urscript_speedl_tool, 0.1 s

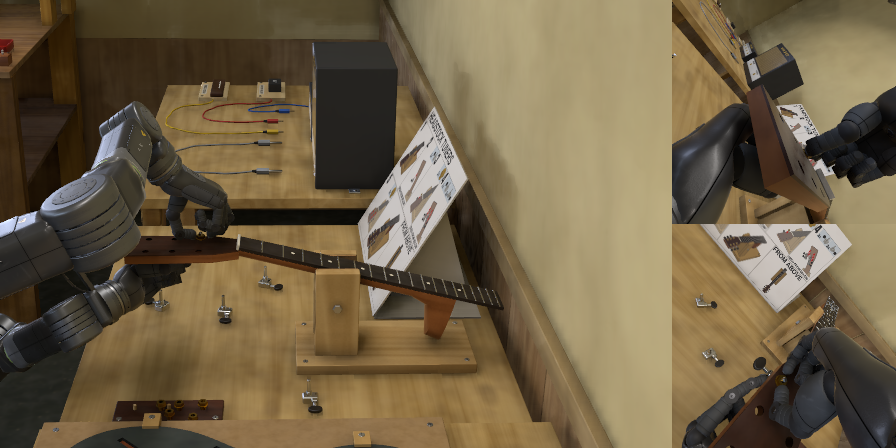R -203 672 1510, -1 100 -1, 95 1 33, 6, tips 17 32 106, 18 63 108, 6 43 73, -10 40 64, -22 40 56. L -215 693 1513, 96 -26 10, 11 1 -99, 5, tips 16 -33 124, 16 -60 125, 7 -45 62, -10 -43 56, -22 -42 51. Base. Camera 865, 1 39 92, 100 -2 0

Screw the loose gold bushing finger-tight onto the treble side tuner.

speedl(in_tool([0.000, 0.009, 0.002, 0.03, 0.00, -1.97]), a=5) # right
rq_move(239) # right
set_thumb([0.000, 0.000, 0.000]) # right
set_index([0.000, 0.000, 0.000]) # right
set_middle([0.000, 0.000, 0.000]) # right
set_ring([0.000, -0.008, 0.013]) # right
set_little([-0.001, 0.000, 0.016]) # right
speedl(in_tool([0.000, 0.000, 0.000, 0.00, 0.00, 0.00]), a=5) # left
rq_move(255) # left
set_thumb([0.000, 0.000, 0.000]) # left
set_index([0.000, 0.000, 0.000]) # left
set_middle([0.000, 0.000, 0.000]) # left
set_ring([0.000, 0.000, 0.000]) # left
set_little([0.000, 0.000, 0.000]) # left
set_base([0.000, 0.000, 0.00])
